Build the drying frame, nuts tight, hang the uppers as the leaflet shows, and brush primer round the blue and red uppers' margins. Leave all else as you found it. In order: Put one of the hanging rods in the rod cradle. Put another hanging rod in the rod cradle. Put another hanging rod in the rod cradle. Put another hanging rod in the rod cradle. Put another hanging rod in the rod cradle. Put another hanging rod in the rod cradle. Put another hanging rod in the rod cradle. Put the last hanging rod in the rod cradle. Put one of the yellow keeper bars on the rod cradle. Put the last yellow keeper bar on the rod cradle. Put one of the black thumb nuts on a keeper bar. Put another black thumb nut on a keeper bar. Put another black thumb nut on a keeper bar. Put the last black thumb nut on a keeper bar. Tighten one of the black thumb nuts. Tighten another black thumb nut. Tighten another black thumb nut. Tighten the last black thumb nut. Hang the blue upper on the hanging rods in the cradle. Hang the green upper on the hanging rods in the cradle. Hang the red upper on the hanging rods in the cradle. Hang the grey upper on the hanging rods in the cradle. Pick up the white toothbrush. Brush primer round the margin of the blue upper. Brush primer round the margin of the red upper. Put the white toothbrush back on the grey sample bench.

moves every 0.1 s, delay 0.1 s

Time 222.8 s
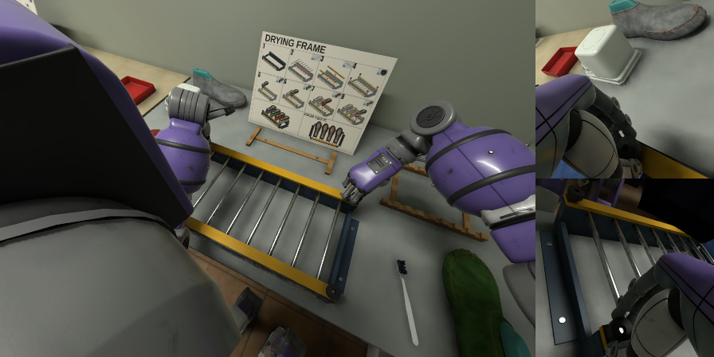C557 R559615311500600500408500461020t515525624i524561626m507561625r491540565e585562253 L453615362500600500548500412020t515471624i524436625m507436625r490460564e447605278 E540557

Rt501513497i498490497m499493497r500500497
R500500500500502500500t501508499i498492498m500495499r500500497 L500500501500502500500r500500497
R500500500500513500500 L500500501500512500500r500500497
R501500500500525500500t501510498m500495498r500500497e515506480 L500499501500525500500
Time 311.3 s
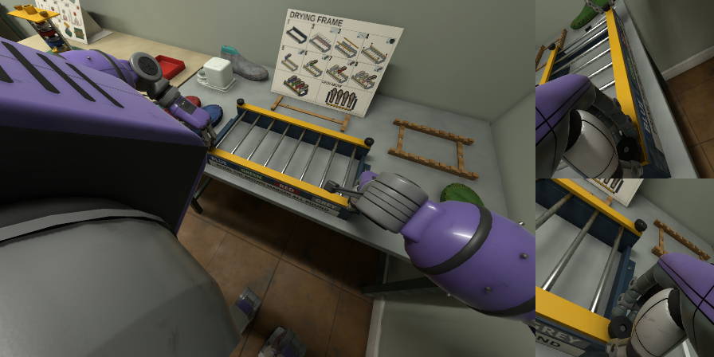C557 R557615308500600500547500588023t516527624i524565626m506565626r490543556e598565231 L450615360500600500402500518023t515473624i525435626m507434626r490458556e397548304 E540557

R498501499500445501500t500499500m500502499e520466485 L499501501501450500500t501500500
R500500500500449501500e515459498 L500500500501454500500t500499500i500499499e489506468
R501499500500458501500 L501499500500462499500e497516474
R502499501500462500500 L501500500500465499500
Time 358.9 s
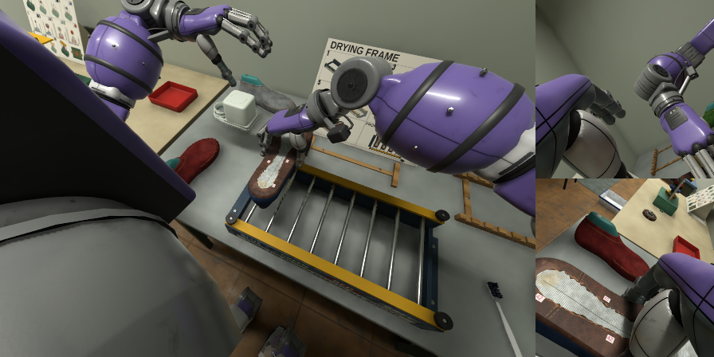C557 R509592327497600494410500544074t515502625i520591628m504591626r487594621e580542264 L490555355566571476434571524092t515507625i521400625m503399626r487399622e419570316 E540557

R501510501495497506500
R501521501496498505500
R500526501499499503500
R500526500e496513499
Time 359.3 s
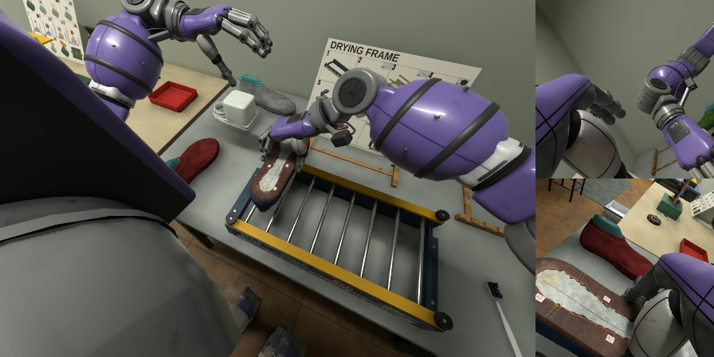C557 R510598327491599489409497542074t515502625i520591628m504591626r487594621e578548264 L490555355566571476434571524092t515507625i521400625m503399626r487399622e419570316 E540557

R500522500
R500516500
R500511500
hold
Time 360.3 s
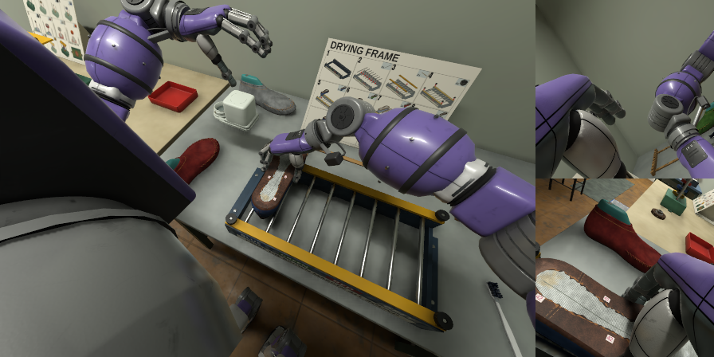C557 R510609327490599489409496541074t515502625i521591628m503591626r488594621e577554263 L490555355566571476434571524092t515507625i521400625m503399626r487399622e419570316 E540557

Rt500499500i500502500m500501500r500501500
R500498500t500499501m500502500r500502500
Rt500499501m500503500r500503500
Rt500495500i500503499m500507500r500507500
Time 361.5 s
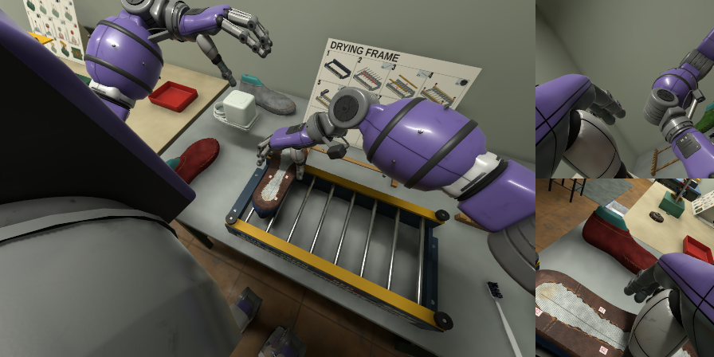C557 R509603327490599489409496541094t515492624i521602625m504602625r487602621e577552264 L490555355566571476434571524092t515507625i521400625m503399626r487399622e419570316 E540557

R500471500e503481504
R500476500
R500487500
hold
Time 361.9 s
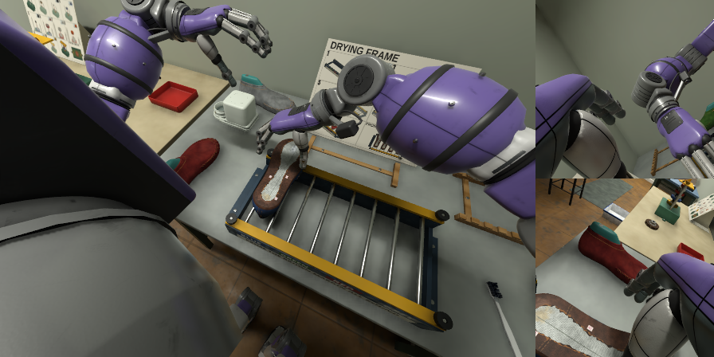C557 R510591327491599489409496541094t515492624i521601625m504602625r487602621e579545265 L490555355566571476434571524092t515507625i521400625m503399626r487399622e419570316 E540557

hold
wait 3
R500502500
hold
hold
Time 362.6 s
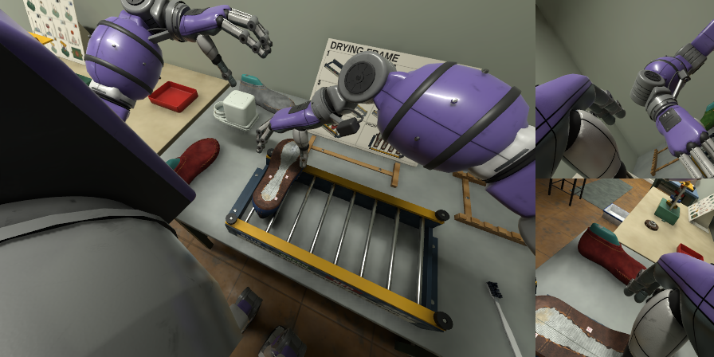C557 R510591327490599489409496541094t515492624i521601625m504602625r487602621e579544265 L490555355566571476434571524092t515507625i521400625m503399626r487399622e419570316 E540557

hold
E494500
E474500
E443500
E409500
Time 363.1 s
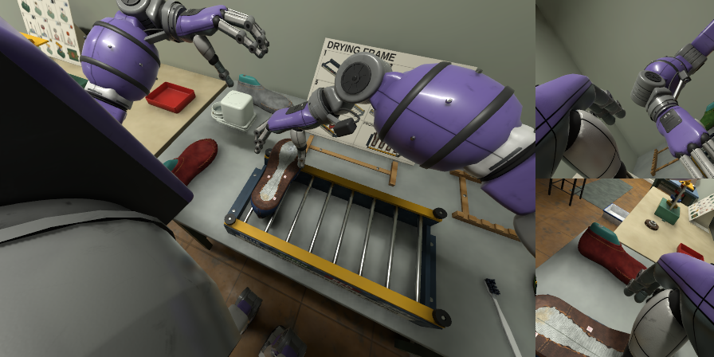C557 R507591327491599489408496539094t515492624i521601625m504602625r487602621e578544267 L487555355567571478433571522092t515507625i521400625m503399626r487399622e417570313 E539557

E380500
E362500
E355500
E362500
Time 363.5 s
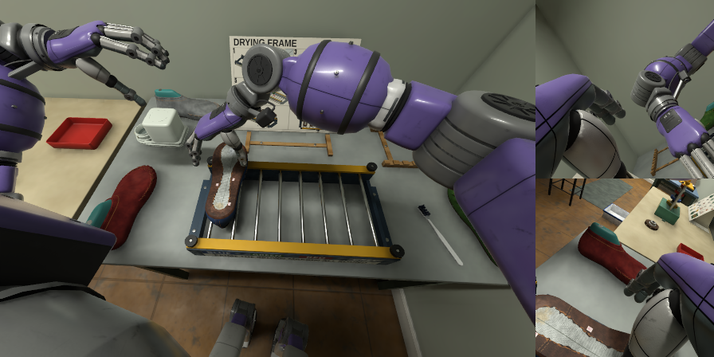C557 R467591321497599486400496495094t515492624i521601625m504602625r487602621e557544297 L436555337570571509430571491092t515507625i521400625m503399626r487399622e392570269 E513557

E382500
E413500
E449500
hold
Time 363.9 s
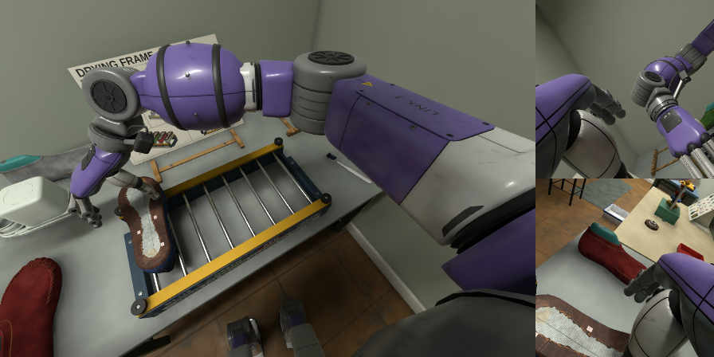C557 R428591291504599486417496444094t515492624i521601625m504602625r487602621e518544318 L394555289555571544444571456092t515507625i521400625m503399626r487399622e390570208 E482557

hold
hold
hold
hold
hold
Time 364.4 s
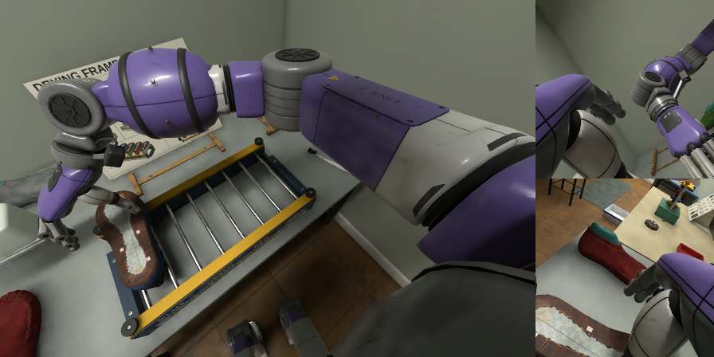C557 R424591285505599487422496438094t515492624i521601625m504602625r487602621e511544319 L390555280552571548448571452092t515507625i521400625m503399626r487399622e393570199 E477557

R510501507500506499500
R521502514500512499500
R530503519501516499500
R532503520501517499500
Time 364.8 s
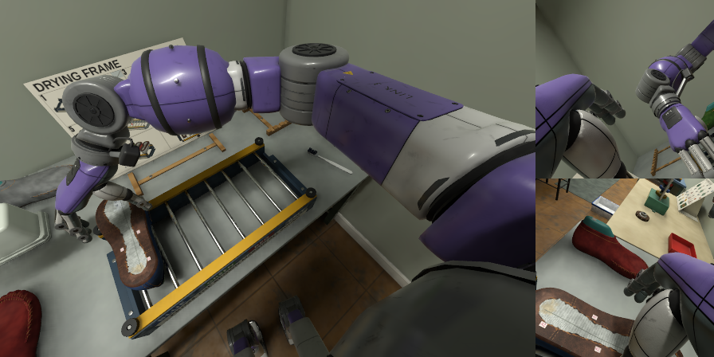C557 R430592289505599486415497447094t515492624i521601625m504602625r487602621e517544322 L390555280552571548448571452092t515507625i521400625m503399626r487399622e393570199 E477557

R533503520500518499500e543491514
R533503520500518498500
R534503521501519498500
R534503521501519498500
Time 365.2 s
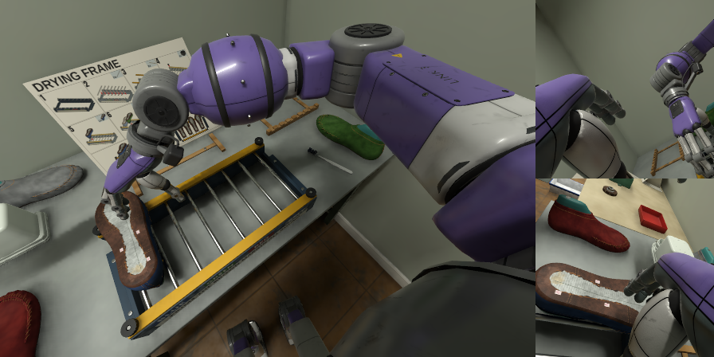C557 R444593298503599486404499472094t515492624i521601625m504602625r487602621e535541328 L390555280552571548448571452092t515507625i521400625m503399626r487399622e393570199 E477557

R534504521500519499500
R533503521500519499500
R533504521500519498500
R533504520501518498500
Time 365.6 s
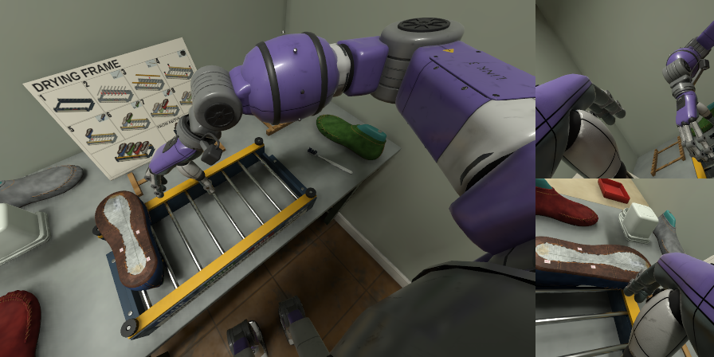C557 R458594307500599486400500500094t515492624i521601625m504602625r487602621e553540328 L390555280552571548448571452092t515507625i521400625m503399626r487399622e393570199 E477557

R533504520501518498500e535496494
R533503521501519498500
R533503521500519498500
R534503521500519498500
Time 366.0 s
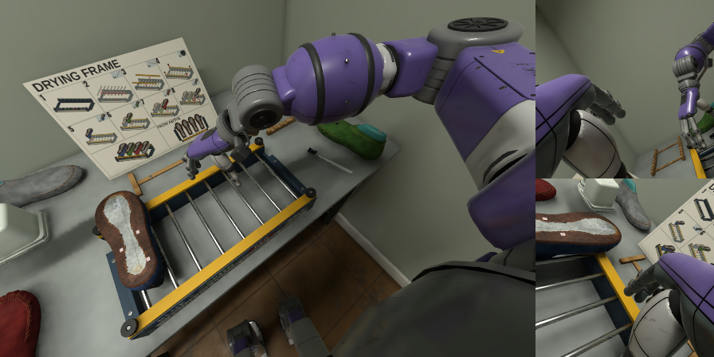C557 R473596315499599488404502528094t515492624i521601625m504602625r487602621e569539326 L390555280552571548448571452092t515507625i521400625m503399626r487399622e393570199 E477557

R534503521501519499500
R534503521501519499500
R533504520501518498500
R533504521501519498500e525497486
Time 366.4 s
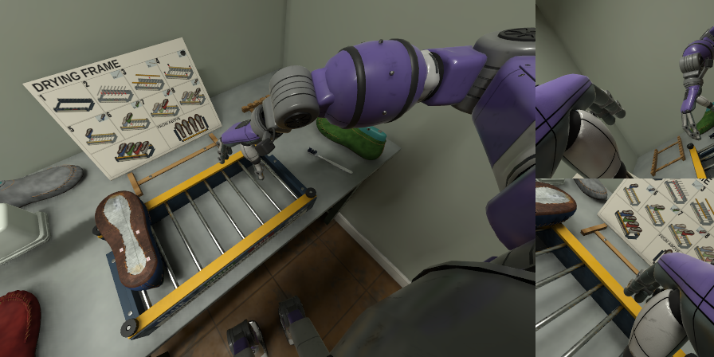C557 R487597324497599489416504554094t515492624i521601625m504602625r487602621e583539320 L390554280552571548448571452092t515507625i521400625m503399626r487399622e393570199 E477557

R532503521501519498500e523494487
R533503520500518498500
R533504520500519499500
R533503521501519499500
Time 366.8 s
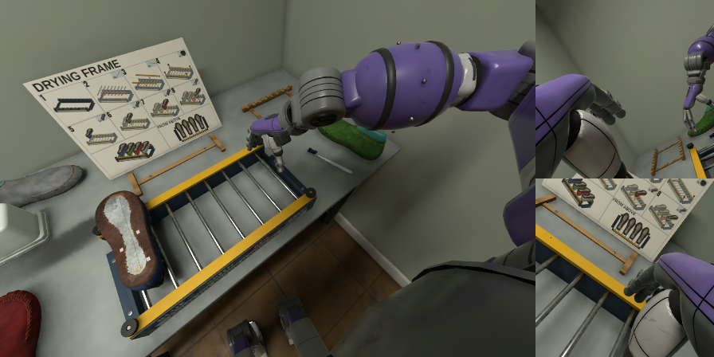C557 R501599333496599490434505575094t515492624i521601625m504602625r487602621e593538314 L390555280552571548448571452092t515507625i521400625m503399626r487399622e393570199 E477557

R534504521501519498500
R533503521501519498500
R533503521501519498500
R533504520501518498500
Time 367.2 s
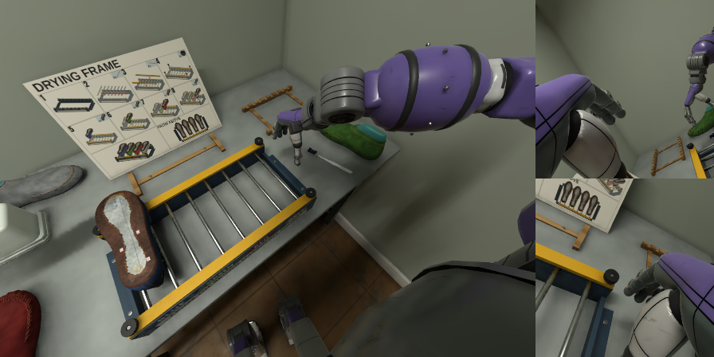C557 R516600342496600493458505591094t515492624i521601625m504602625r487602621e601537307 L390555280552571548448571452092t515507625i521400625m503399626r487399622e393570199 E477557

R532504520501518499500
R532503520501519499500
R533503521501519499500
R533503521500518498500
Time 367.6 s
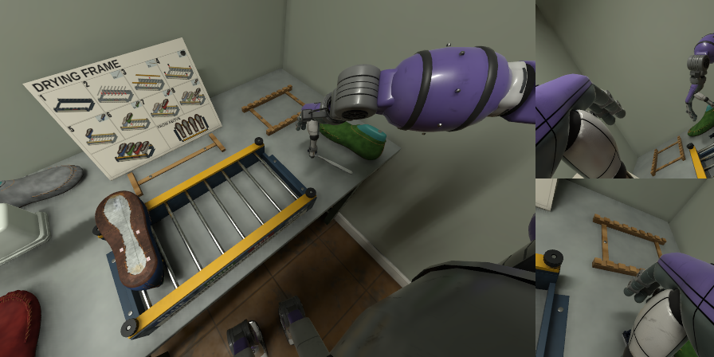C557 R530602351496600495485504599094t515492624i521601625m504602625r487602621e605537303 L390555280552571548448571452092t515507625i521400625m503399626r487399622e393570199 E477557

R533503521500518498500
R534503521501519498500e503496497
R532504520501519499500e501496499
R532503520501519499500
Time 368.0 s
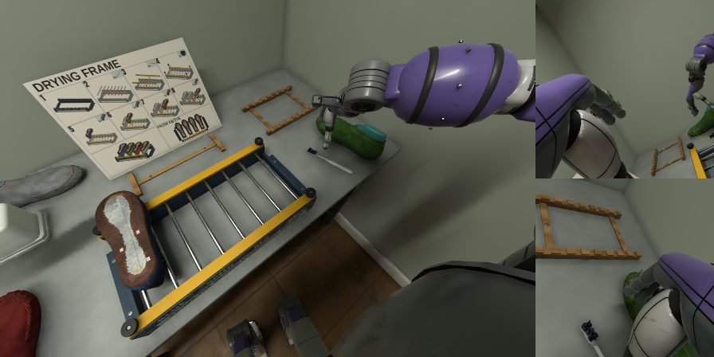C557 R545603360497600497513504599094t515492624i521601625m504602625r487602621e607536301 L390555280552571548448571452092t515507625i521400625m503399626r487399622e393570199 E477557

R533503520501519498500
R533503520501518498500
R533504521501519498500
R533504521501519498500
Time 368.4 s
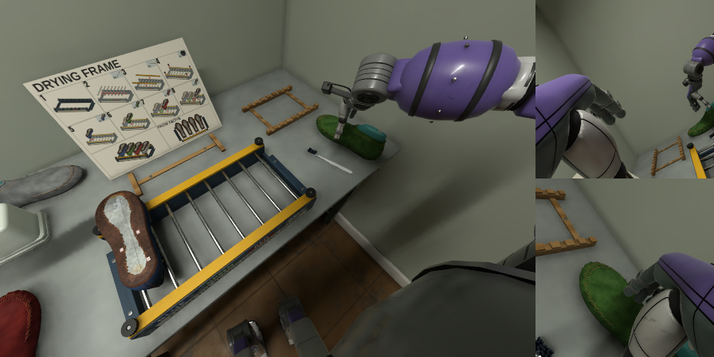C557 R559605369498600498540502592094t515492624i521601625m504602625r487602621e607536300 L390555280552571548448571452092t515507625i521400625m503399626r487399622e393570199 E477557

R532503521501519499500
R532503520501518499500
R529503518501516498500
R523502514501513498500
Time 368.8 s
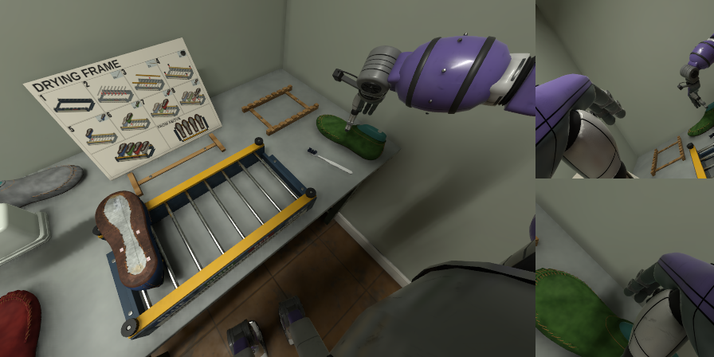C557 R573606378499600500564501577094t515492624i521601625m504602625r487602621e606537302 L390555280552571548448571452092t515507625i521400625m503399626r487399622e393570199 E477557

R512501508500508499500
R504500503500503500500
hold
R500500500
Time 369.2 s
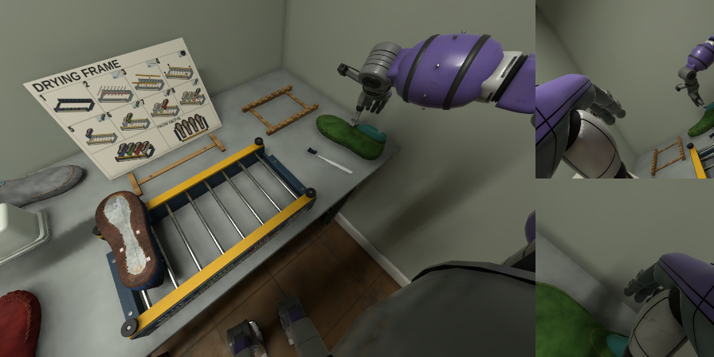C557 R578606381500600500571500570094t515492624i521601625m504602625r487602621e604538304 L390555280552571548448571452092t515507625i521400625m503399626r487399622e393570199 E477557

R500502500
R499511503
R498522505e492504508
R498528504
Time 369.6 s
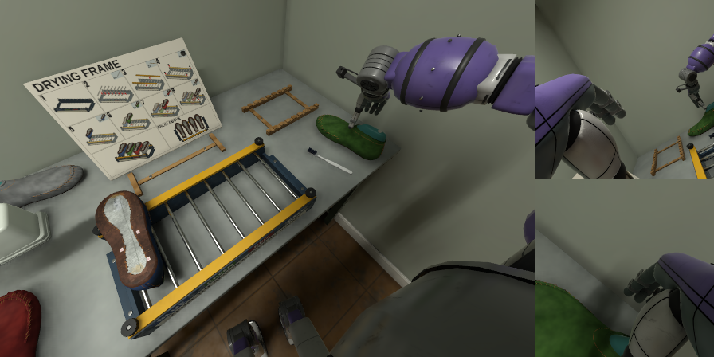C557 R578609381500600500571500571094t515492624i521601625m504602625r487602621e603538305 L390555280552571548448571452092t515507625i521400625m503399626r487399622e393570199 E477557

R499529502
R500529500
R501529499
R500524499
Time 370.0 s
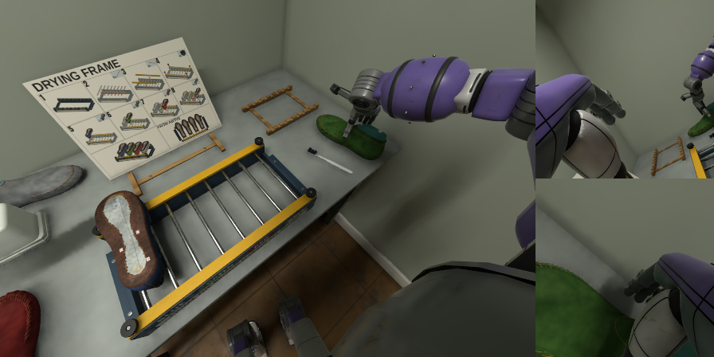C557 R577622382500600500571500571094t515492624i521601625m504602625r487602621e600541308 L390554280552571548448571452092t515507625i521400625m503399626r487399622e393570199 E477557

R500516500
R500508500
hold
R500500500
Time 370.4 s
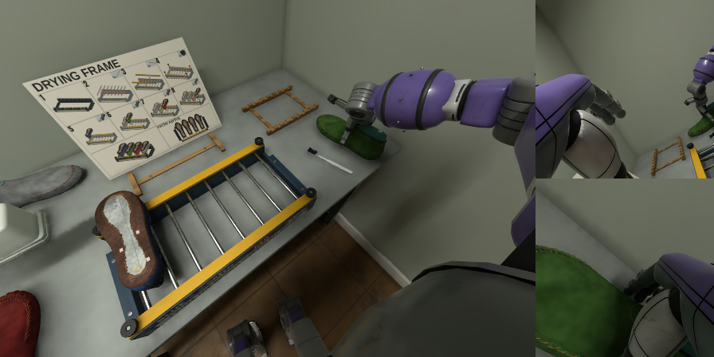C557 R577628382500600500571500571094t515492624i521601625m504602625r487602621e598545308 L390554280552571548448571452092t515507625i521400625m503399626r487399622e393570199 E477557

hold
Rt500505500i500497500m500497500r500496500 Lt500501500i500499500m501499500r500498500
Rt500507500i500495500m500494500r500494500
Rt500507500i500495500r500494500 Li500499500
Rt500507500i500496500m500494500r500494500
Rt500507500i500496500m500495500r500494500
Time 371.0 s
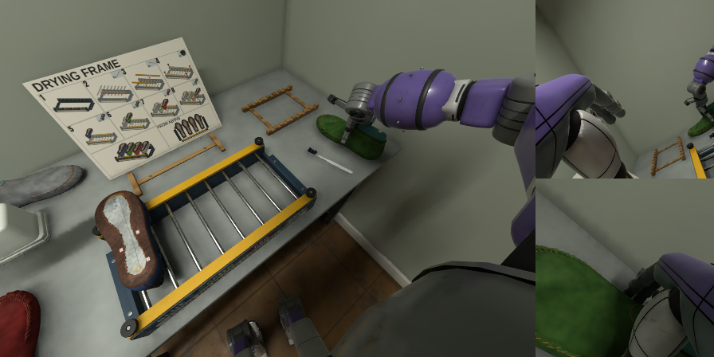C557 R577628382500600500571500571081t515499624i521596626m504596625r487596621e598545309 L390554280552571548448571452094t515508624i521398625m504398626r487397622e393570199 E477557

Rt500507500i500496500m500495500r500494500
Rt500507500i500496500m500495500r500494500
Rt500501500i500501500m500495500r500494500
Rt500502500i500499500m500499500r500497500
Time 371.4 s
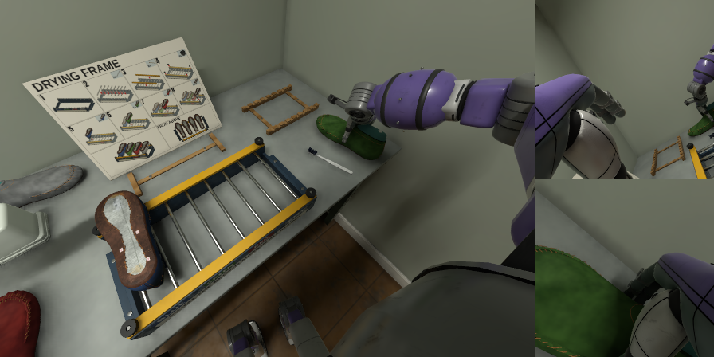C557 R577628382500600500571500571072t515505624i521592625m504591625r488589621e598545308 L390554280552571548448571452094t515508624i521398625m504398626r487397622e393570199 E477557

Rt500518500i500491501m500496500
Rt502535496i500481500m500492499r500496500
Rt503545491i499476499m500487499r500494500
Ri499476499r500493500
Rt503543490i499474499m500486499
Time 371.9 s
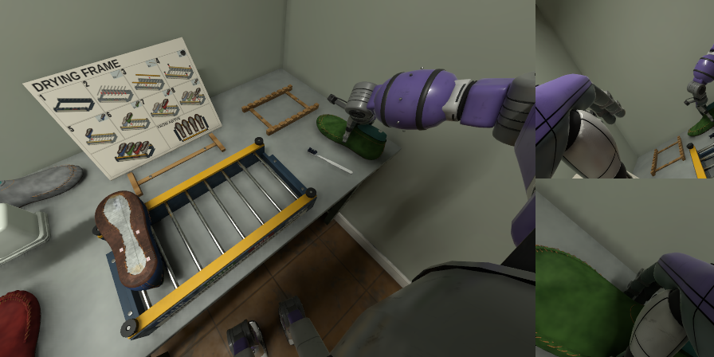C557 R577628382500600500571500571068t515508624i521592626m504590625r487588621e598545309 L390554280552571548448571452094t515508624i521398625m504398626r487397622e393570199 E477557

R499499500t503542490i500474498 L501499502
R498486499 L510497512502502497500
R496472499499501501500m501485498 L520495524505504494500
R486461499497502505500 L527492533507505492500
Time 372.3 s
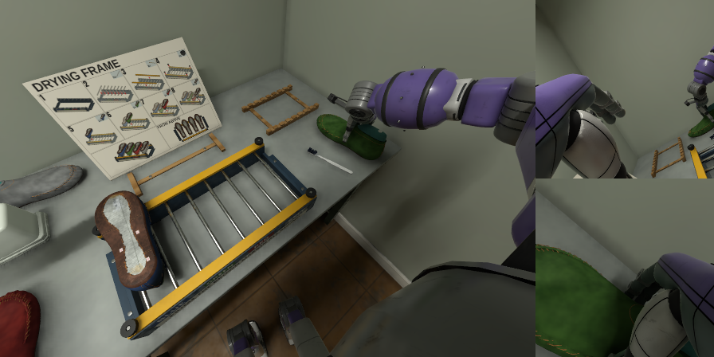C557 R577626381500600499571500571067t516508625i521591626m504590625r487587621e598544308 L392554282553570548449572453094t515508624i521398625m504398626r487397622e393570200 E477557

R474458496494502510500 L531491538507505492500
R466459495492502514500e499485503 L533491540507505491500e507512533
R463464494490502515500e495487506 L533491539508505491500e510512534
R459464493490502517500e493490508 L535491540508505490500
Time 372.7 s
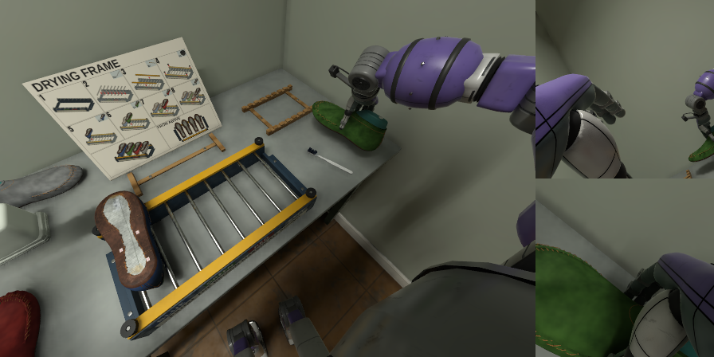C557 R568610380487599492572515568067t516508625i521591626m504590625r487587621e600539308 L405550298565558550455582464094t515508624i521398625m504398626r487397622e395575213 E477557

R460466492490503516500e492493508 L533491540507505491500
R460466493490503516500e490494509 L533491540508505491500
R459466493489502517500t501543489m500487498r501493500e488494510 L534490541508505490500
R461467493489502516500e488494510 L533492540507505491500
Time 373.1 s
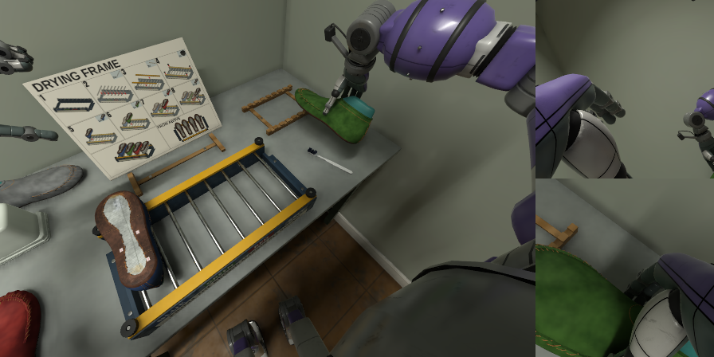C557 R549596376463591479568541561067t516508625i521591626m504590625r487587621e596535311 L420545315576542549464591478094t515508624i521398625m504398626r487397622e401580231 E477557

R460467492490503516500e488496509 L533492540507505491500
R459467492490503517500e487495510 L534491540508505491500
R459467492490503517500 L534490540508505491500
R461468492490502516500 L533492540507505491500
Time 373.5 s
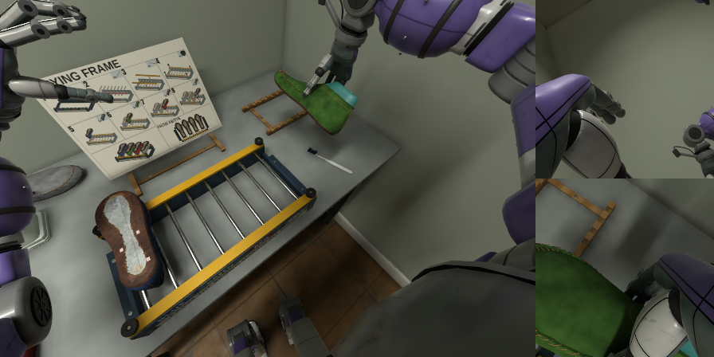C557 R531582373442575468557565550067t516509625i521592625m504590625r488587622e591533315 L435540333585526546476597491094t515508624i521398625m504398626r487397622e412581250 E477557

R460467492490502516500t500541489m500485498r500493500 L533491540507505491500
R460469492490503516500 L530493534506504492500
R459468492490503516500 L524494527505503494500
R460468491490503516500 L512496515503502497500
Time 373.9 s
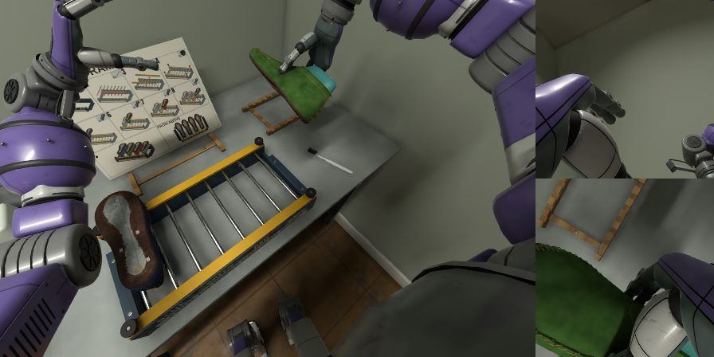C557 R513567369425554461540584537067t515509624i521592625m504590625r487588622e585532319 L450536349591509541489599502094t515508624i521398625m504398626r487397622e425576267 E477557

R459468491490502517500 L503498505
R459470491490502516500e484500507
R458469491490503516500e484500507
R459469491490503516500e484502506
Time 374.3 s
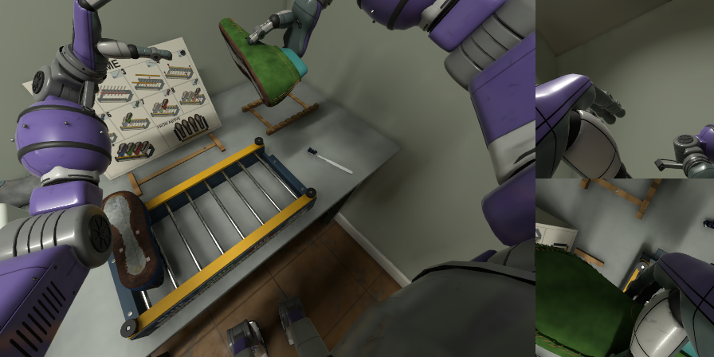C557 R494553365414528458520595523067t515509624i521592625m504591625r487588622e578533323 L453535353592506540492600505094t515508624i521398625m504398626r487397622e428573272 E477557

R460470491490503516500e483504506
R465473492491502514500e485504504
R472479493493502511500e487504504
R484487496496501507500e493502502
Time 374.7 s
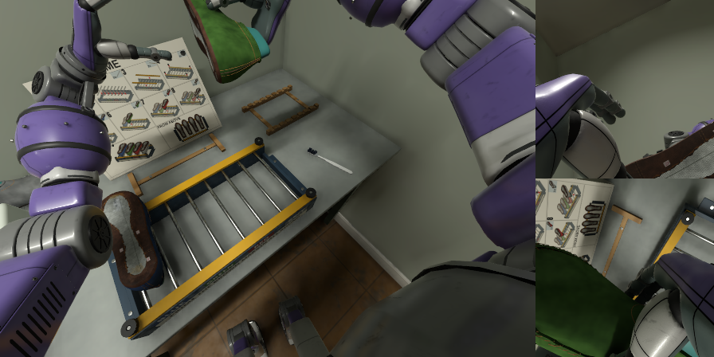C557 R477540362409502459498600508067t515509624i521592625m504591625r487588622e571534325 L453535353592506540492600505094t515508624i521398625m504398626r487397622e428573272 E477557

hold
R501499500
hold
hold
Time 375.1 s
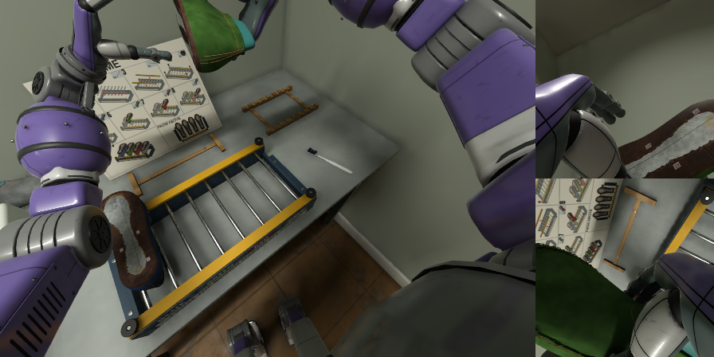C557 R473537361408495460492600505067t515509624i521592625m504591625r487588622e569535326 L453535353592506540492600504094t515508624i521398625m504398626r487397622e428573271 E477557

hold
R500499500
L500499499
hold
Rt502541490m501485498r501493499
hold
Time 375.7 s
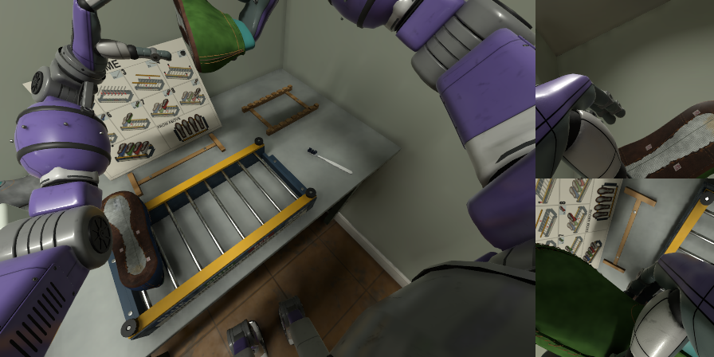C557 R473537361408495460493600505067t515509624i521592625m504591625r487588622e569535326 L453535353592506540492600504094t515508624i521398625m504398626r487397622e428573271 E477557

hold
L508503504500501498500
L517505508501503497500
L522504509
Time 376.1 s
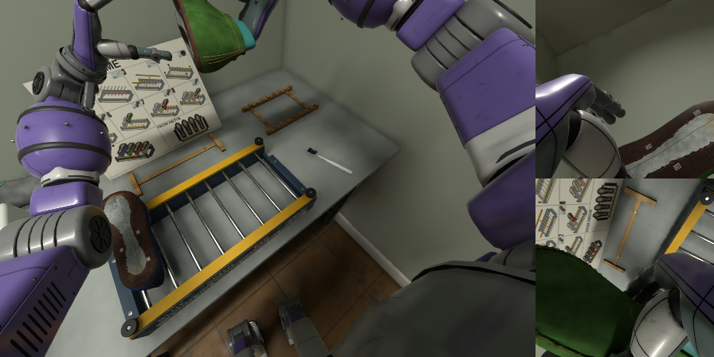C557 R473537361408495460493600505067t515509624i521592625m504591625r488588621e569535326 L454536354592505539493600504094t515508624i521398625m504398626r487397622e429573272 E477557

L521502508500501499500
L519501507
L517500507
L511500504
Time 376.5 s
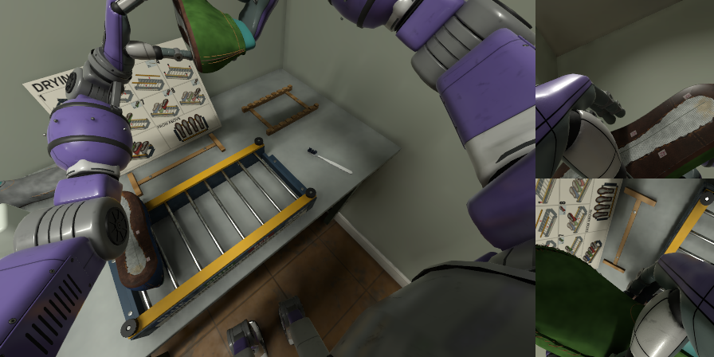C557 R473537361408495460493600505067t515509624i521592625m504591625r488588621e569535326 L463537357593503537495600505094t515508624i521398625m504398626r487397622e435572275 E477557

hold
hold
Rt503541490
L500499500t500497500i500503500m500502499r500502500
Lt500495500i500506500m500504499r500504500
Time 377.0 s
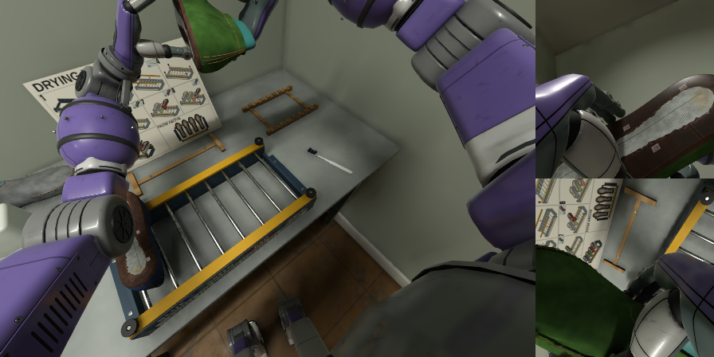C557 R473537361408495460493600505067t515509624i521592625m504591625r488588621e569535326 L465537358593503537495600505094t515508624i521398625m504398626r487397622e436572276 E477557

Lm500504500r500504500
Lt500496500i500505500m500506500r500505500
Lt500495500i500505500m500506500r500505500
Li500505500r500505500
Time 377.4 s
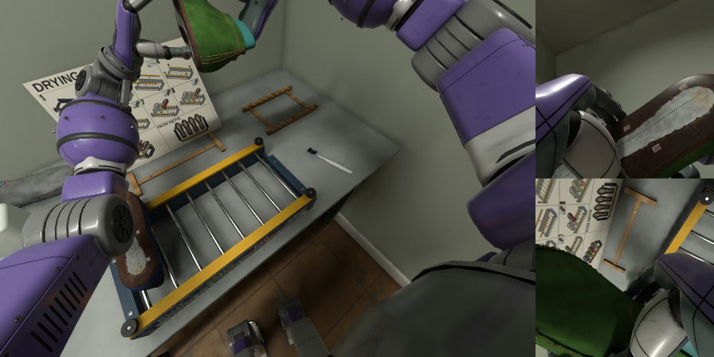C557 R473537361408495460493600505067t515509624i521592625m504591625r488588621e569535326 L465537358593503537495600505084t515503624i521405625m504403625r487402622e436571276 E477557

Lt500498500i500505500m500505500r500505500
Lt500501500i500505500m500505500r500505500
Li501500500m500501500r500499500
Lt500482501i500507501m500503500r500501500
Lt501465498i500516500m500507500r500503500
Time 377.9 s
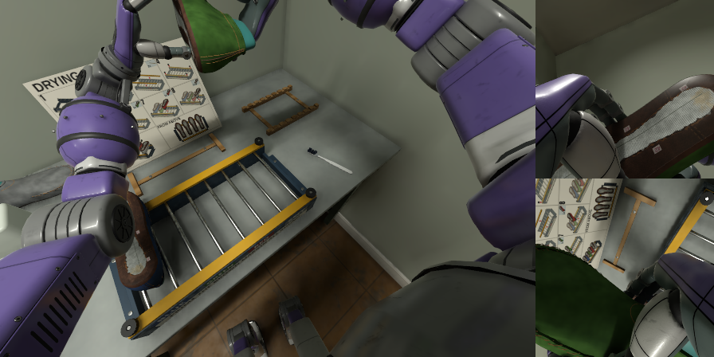C557 R473537361408495460493600505067t515509624i521592625m504591625r488588621e569535326 L465537358593503537495600505078t515502624i521410625m504409625r487407622e436571276 E477557

Lt503453493i499524498m500512499r501506500
Lt503456493i499525498m500513499r501507500
Lm500514499
Lt502457493r500508500
hold
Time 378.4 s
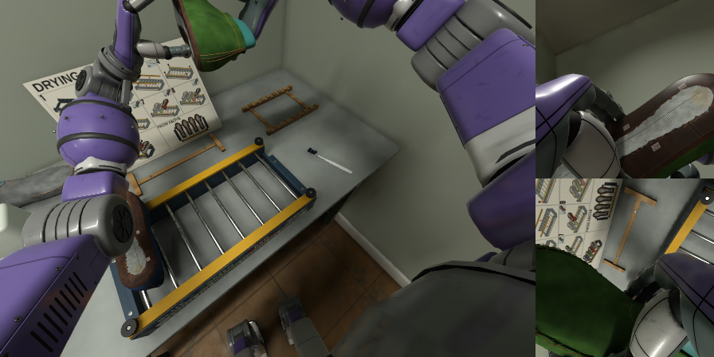C557 R473537361408495460492600505067t516509624i521592625m504591625r488588621e569535326 L465537358593503537495600505073t515498625i521410626m504409625r487407621e436571276 E477557

hold
R500500500t501522498i500486501m500492500r500496500
Rt499500500i500500501m500499500r500500501
Rt500499500i500501500m500501500r500501500
Rt500499500i500501500m500502500r500502500
Rt500499500i500501500m500502500r500502500
Rt500498500i500502500m500502500r500502500
Rt500491499i500507500m500508500r500508500
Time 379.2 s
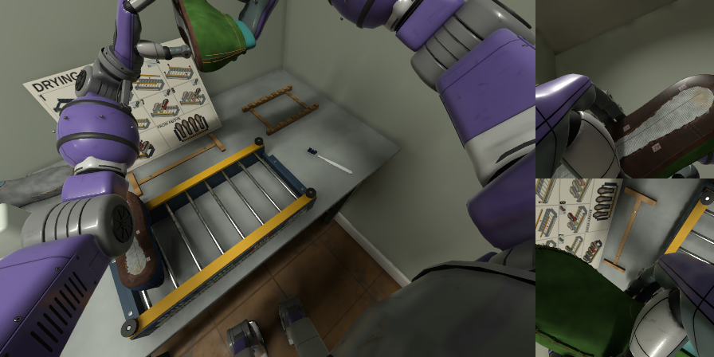C557 R473537361408495460492600505073t516507624i521596625m504594625r487591621e569535326 L465537358593503537495600505073t515498625i520411626m504410625r487407621e436571276 E477557

R500500499t500485499i500508499m500514499r500515499
Ri500508498m500512500r500511500
Rt500493500i500503499m500504500r500504500
Ri500502499m500498500r500497500
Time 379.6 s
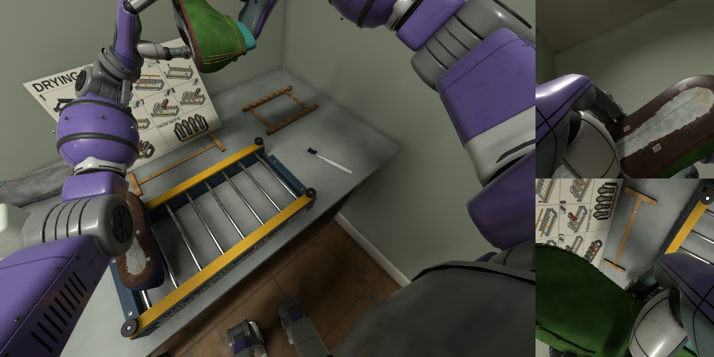C557 R473537361408495460492600505096t516494624i521603625m504607625r487604621e569535326 L465537358593503537494600505073t516499625i520412626m504410625r487408621e436571276 E477557

Rt500501501i500501500m500495500
Ri500499500m500495500
Ri500499500m500496500
R508500503i500498500
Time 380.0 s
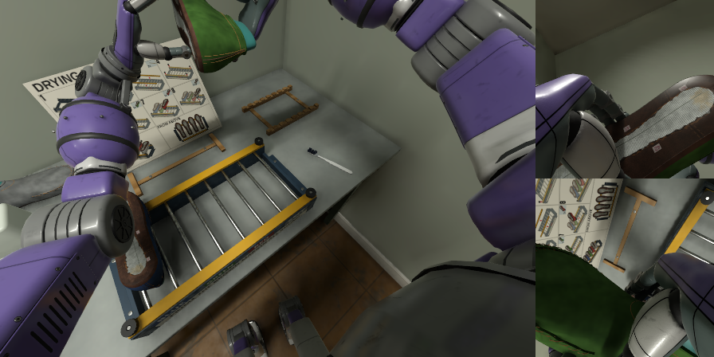C557 R473537361408495460492600505096t515492624i521603625m504603625r487601621e569535326 L465537358593503537495600505073t516499625i520412626m504410625r487408621e436571276 E477557

R523501510 Lt501455493i500523498m500511499r501507500
R536503515501499501500
R543505518503498501500
R537508516507495501500
